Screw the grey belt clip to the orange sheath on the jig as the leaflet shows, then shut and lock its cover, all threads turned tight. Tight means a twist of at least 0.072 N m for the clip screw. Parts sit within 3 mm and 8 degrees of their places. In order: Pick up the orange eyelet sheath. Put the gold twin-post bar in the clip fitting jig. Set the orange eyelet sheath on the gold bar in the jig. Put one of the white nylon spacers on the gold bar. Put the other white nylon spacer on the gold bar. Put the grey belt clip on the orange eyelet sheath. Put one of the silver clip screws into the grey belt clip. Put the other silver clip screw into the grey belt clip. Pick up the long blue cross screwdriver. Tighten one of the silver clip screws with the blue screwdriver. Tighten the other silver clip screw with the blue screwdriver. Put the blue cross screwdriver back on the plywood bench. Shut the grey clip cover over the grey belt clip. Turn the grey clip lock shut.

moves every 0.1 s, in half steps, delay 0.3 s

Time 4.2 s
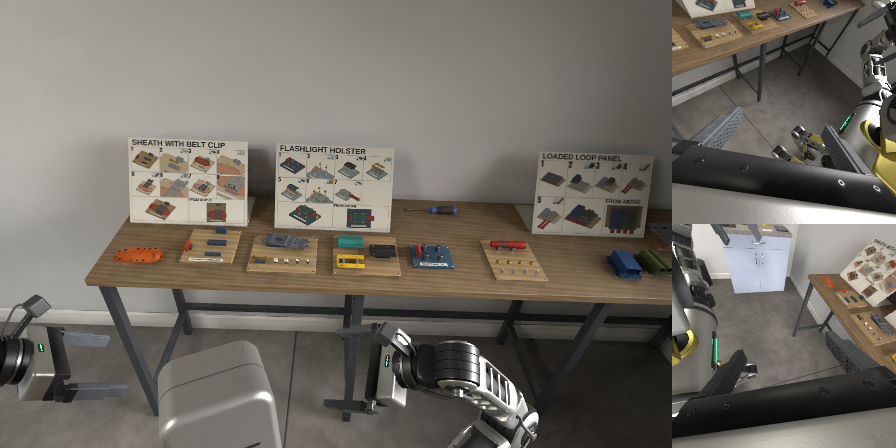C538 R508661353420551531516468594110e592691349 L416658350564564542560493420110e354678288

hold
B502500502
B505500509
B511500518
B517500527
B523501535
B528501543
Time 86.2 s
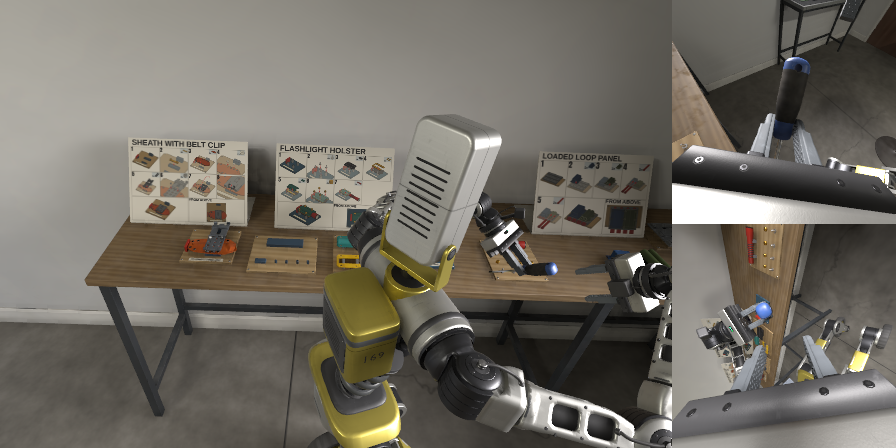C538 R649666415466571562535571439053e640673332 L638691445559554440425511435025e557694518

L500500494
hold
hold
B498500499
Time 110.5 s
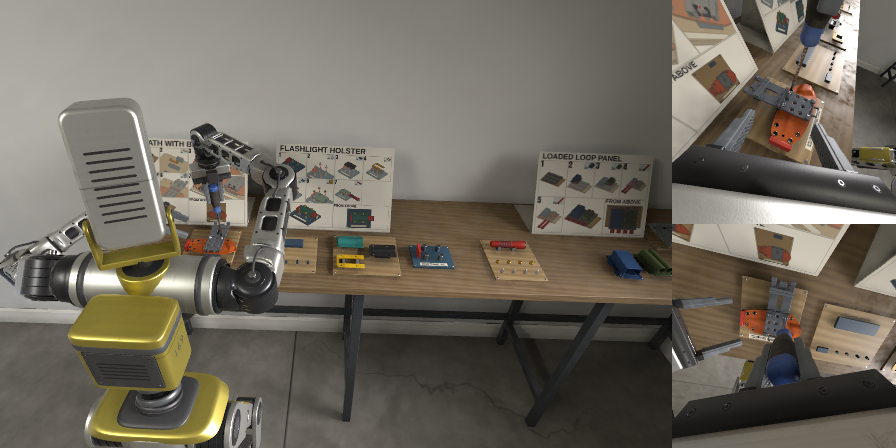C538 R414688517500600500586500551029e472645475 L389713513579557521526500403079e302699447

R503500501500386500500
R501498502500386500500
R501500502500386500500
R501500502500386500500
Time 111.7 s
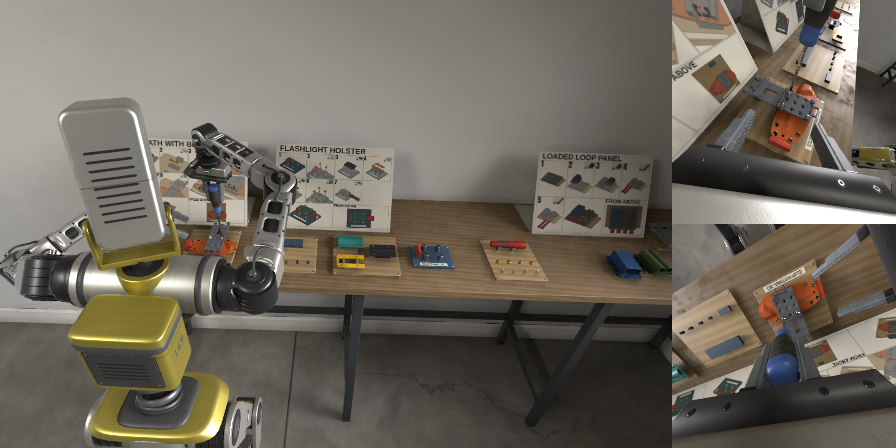C538 R414688518500600500400500505029e471649476 L389713513579557521526500403079e302699447

hold
hold
R501506502500546500500
R499506498502594499500
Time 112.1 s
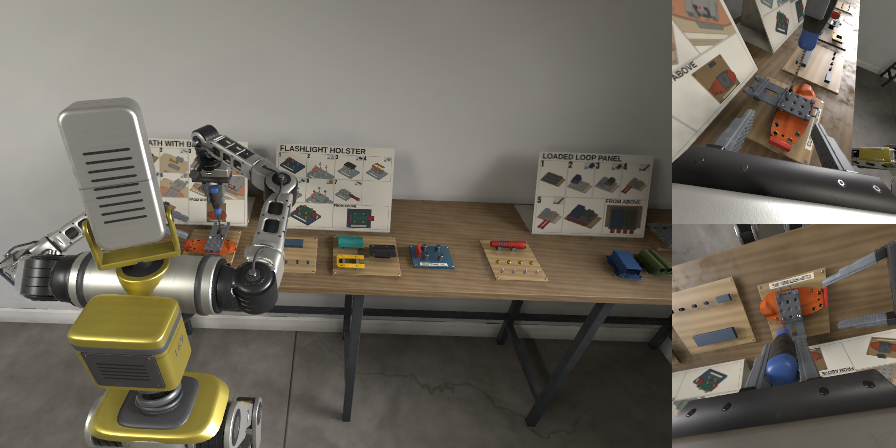C538 R414689518500600500400500500029e472650477 L389712513579557521526500403079e302699447

R501506497502614499500
R502506499500614500500
R500506500500616500500
R499506498500616500500
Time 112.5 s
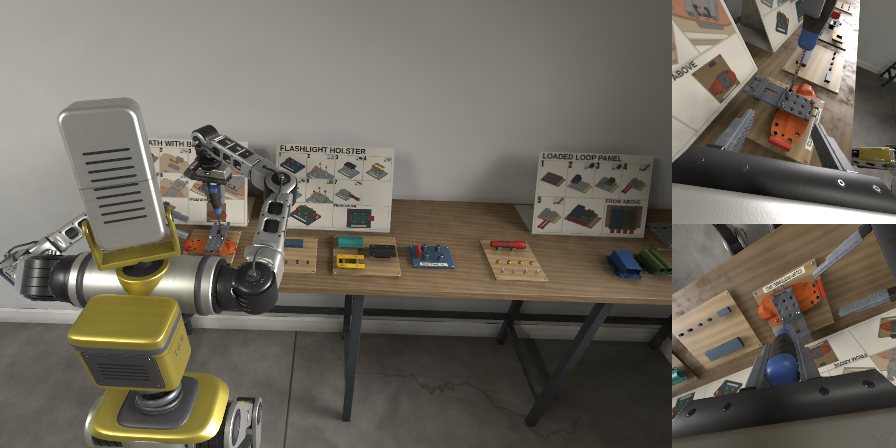C538 R414689517500600500405500532029e472650476 L389713513579557521526500403079e302699447

R499506498500616500500e503490497
R499506498500616500500
R501506502498616501500
R500506500498616501500
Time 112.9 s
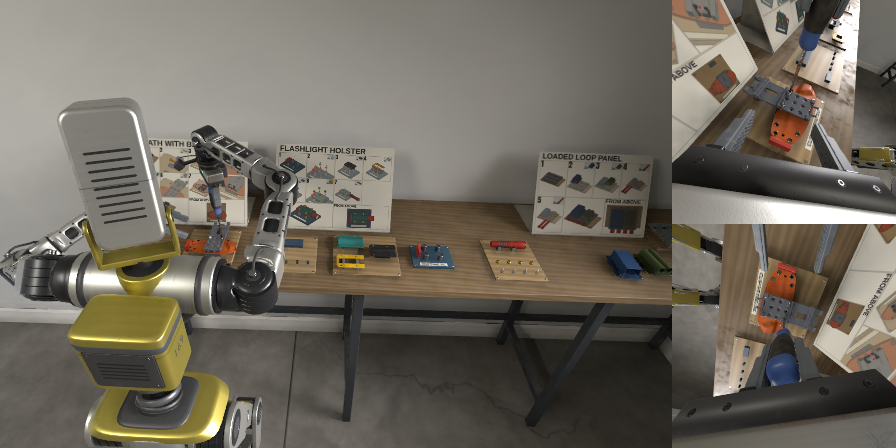C538 R414689517500600501459500591029e472649476 L389713513579557521526500403079e302699447

R499506498500616500500
R499506498500616500500
R497506499500616500500
R498506501498616501500
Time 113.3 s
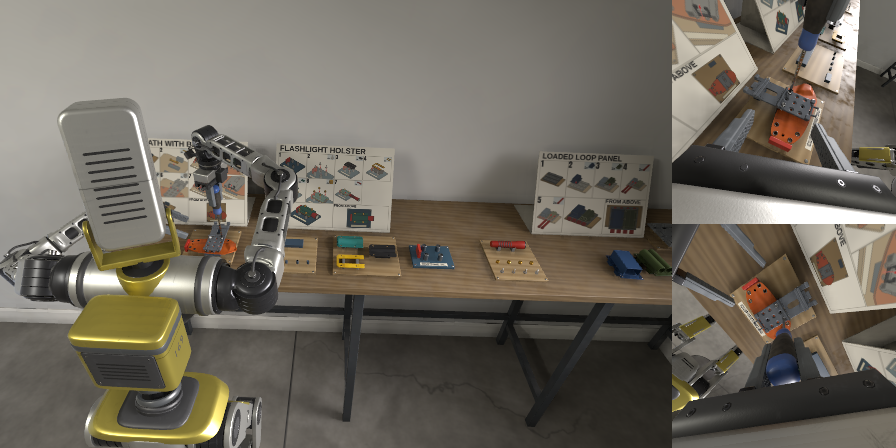C538 R414689517500600500541500591029e472647476 L389713513579557521526500403079e302700447

R498506501498616501500
R497506499500616500500
R497504499500616500500
R496504502500616500500
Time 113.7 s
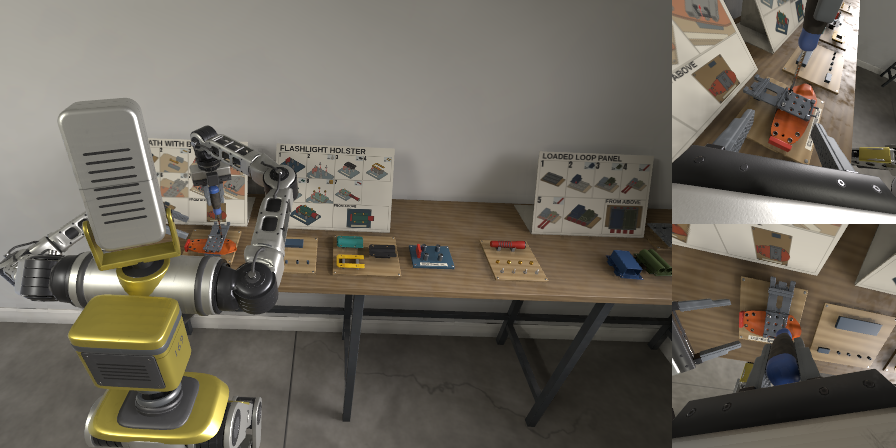C538 R414689517500600500598500521029e472645475 L389713513579557521526500403079e302699447

R501504502499616503500e498486496
R500504500501616502500
R500504500501616502500
R498504501500612500500
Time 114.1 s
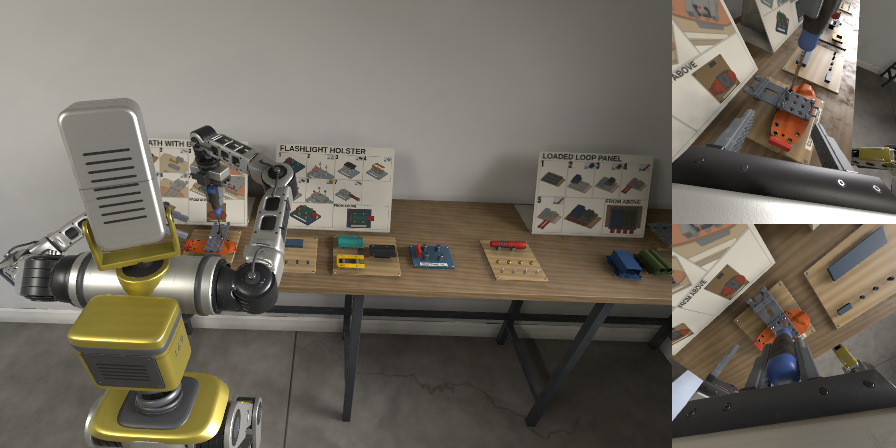C538 R414689517501600500587500450029e471643475 L389713513579557521526500403079e302700447

R500504504498594501500
R498504501500570500500
R500496500501540502500
R500490500501510502500
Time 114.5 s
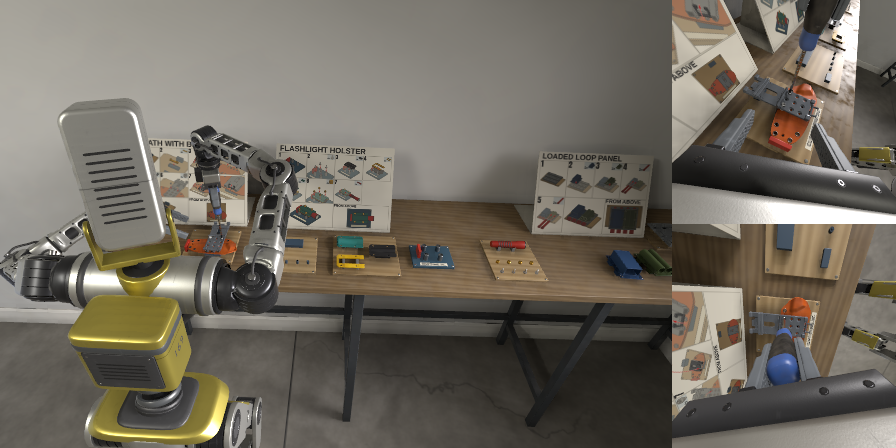C538 R414689517500600500522500402029e471640474 L389713513579557521526500403079e302700447

R498490501500478500500
R500494500500450500500
R499498498500422500500
R502500499500400500500
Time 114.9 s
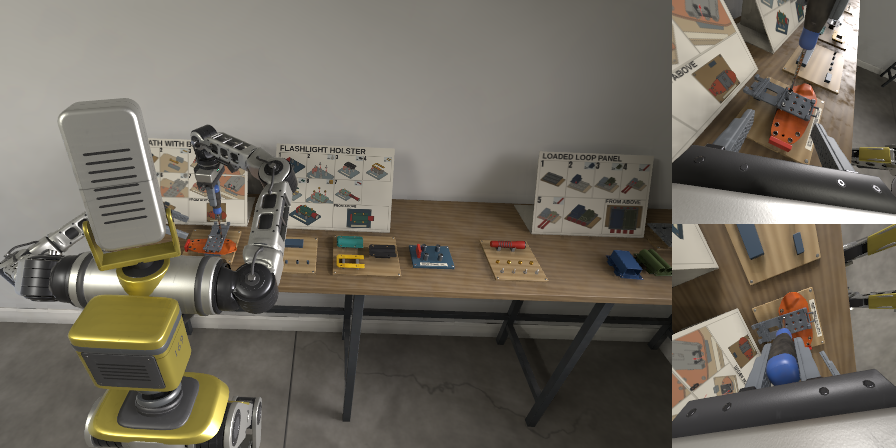C538 R414688518500600500493500400029e471639473 L389713513579557521526500403079e302700447

R499500498500388500500
R500500500500386500500
R501500497500386500500
R502500499500386500500
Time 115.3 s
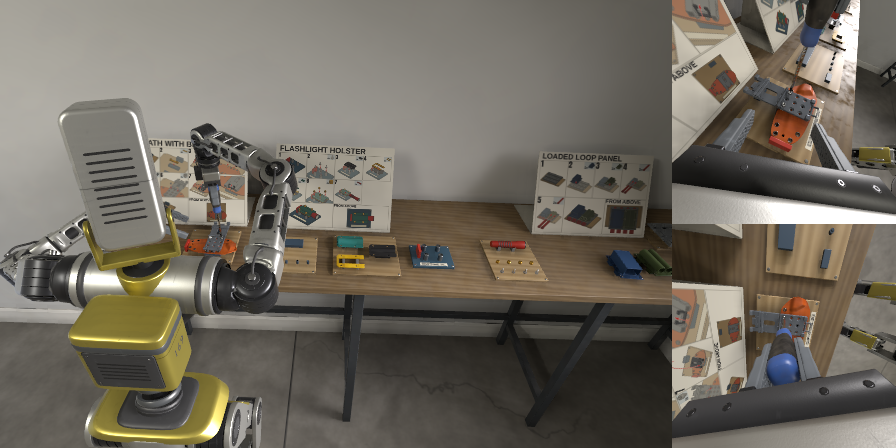C538 R414688517500600500552500414029e471641474 L389713513579557521526500403079e302700447

R500500500500386500500
R500500500500386500500
R500500500500386500500
R501498497502386499500
